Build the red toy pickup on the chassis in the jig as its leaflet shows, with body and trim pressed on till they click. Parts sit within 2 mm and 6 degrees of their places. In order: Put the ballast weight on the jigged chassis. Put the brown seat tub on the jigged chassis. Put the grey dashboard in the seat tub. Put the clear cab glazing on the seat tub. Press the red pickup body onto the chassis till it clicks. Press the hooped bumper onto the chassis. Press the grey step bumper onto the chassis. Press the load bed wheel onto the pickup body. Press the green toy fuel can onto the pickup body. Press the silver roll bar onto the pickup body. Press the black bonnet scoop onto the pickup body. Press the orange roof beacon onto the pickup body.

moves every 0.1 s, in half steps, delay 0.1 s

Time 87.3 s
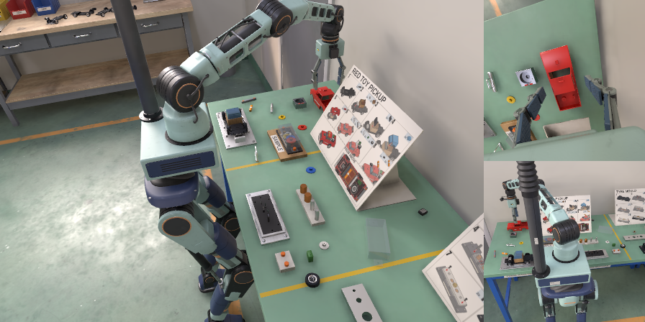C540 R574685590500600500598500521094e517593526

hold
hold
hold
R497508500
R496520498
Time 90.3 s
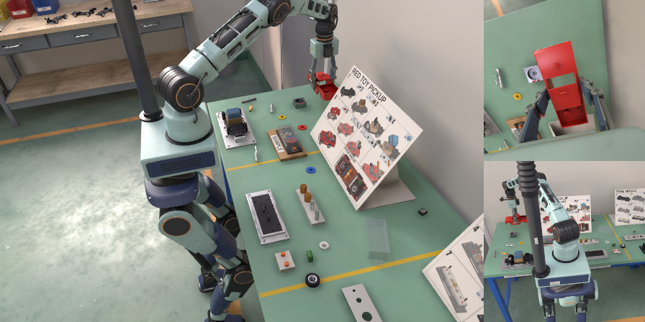C540 R566679587501600501598499521066e514580522

R387468463
R382482462
R379492462
R377498461
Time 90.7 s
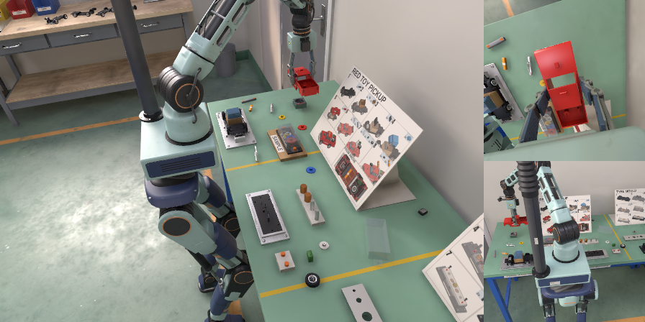C540 R543670579501600501598499521066e501558513

R379500462
R379500462500500503500
R382500462
R380500461
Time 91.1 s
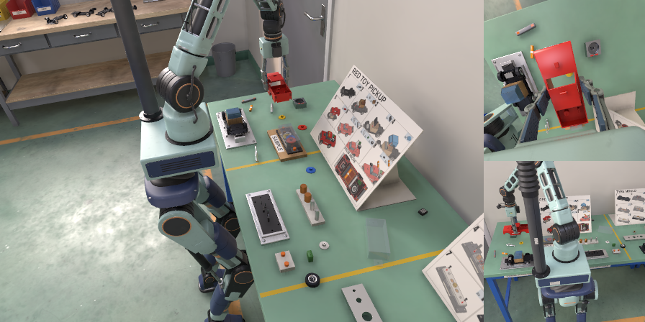C540 R516670570501600501598499521066e487545506

R379502462
R386506464
R406518471
R431532479500500503500
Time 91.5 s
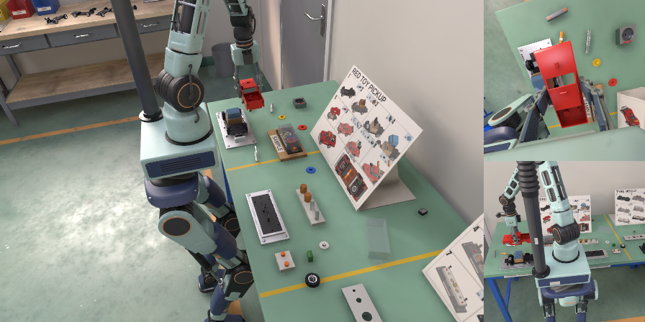C540 R490671561501600501598499521066e473538501

R463536489
R486528496
R497516500
hold
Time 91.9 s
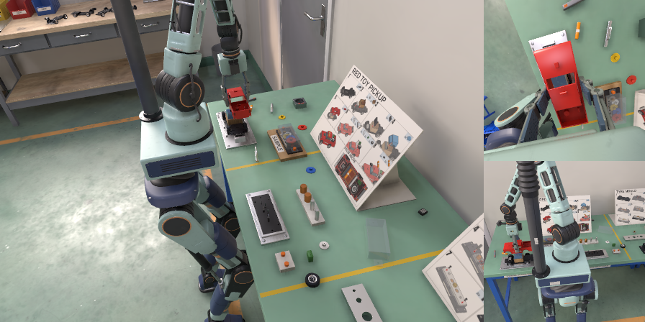C540 R480678557501600501598499521066e472538504

hold
hold
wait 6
R496502501500500503500
R492504499
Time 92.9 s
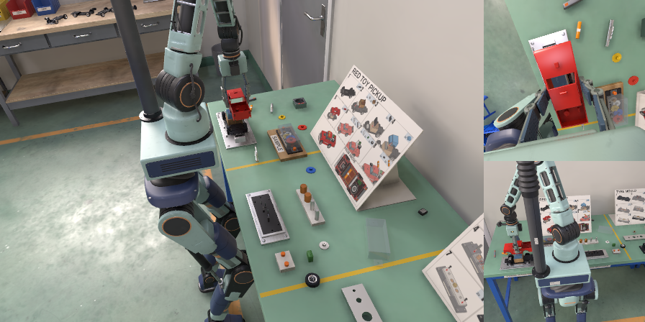C540 R480678557500600500598500521066e472538504

R492504499498500504500
R492504499
R492504499500500503500
R489504499501500504500
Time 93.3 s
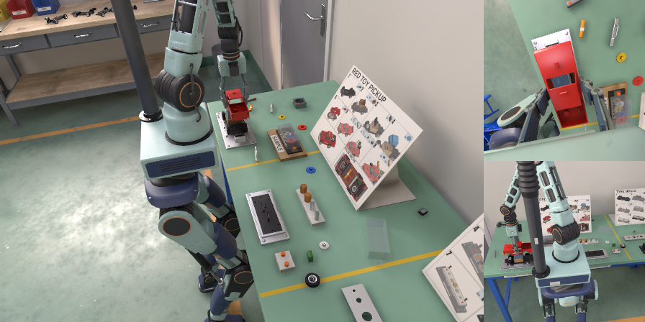C540 R478679558497600500598503521066e474539505

R490502498499500506500
R493504498
R496508501
R498510501
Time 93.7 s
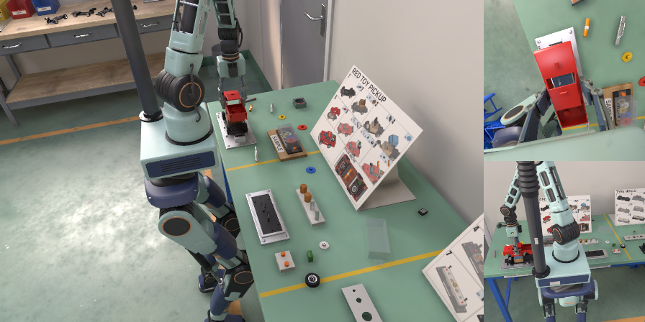C540 R476680557494600499598506521066e475539505

R500510500
R500512500
R500512500
R500510500
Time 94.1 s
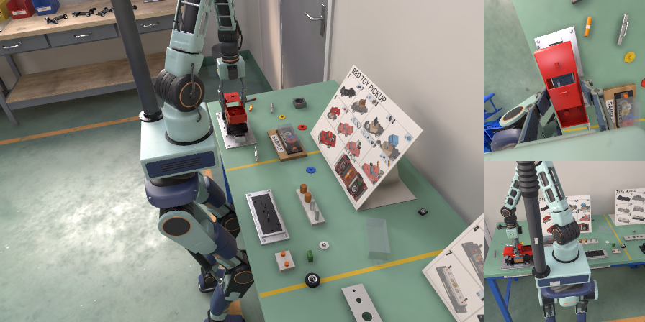C540 R476683557494600499598506521066e476541508

R500510500
R500510500
R500512500
R500512500
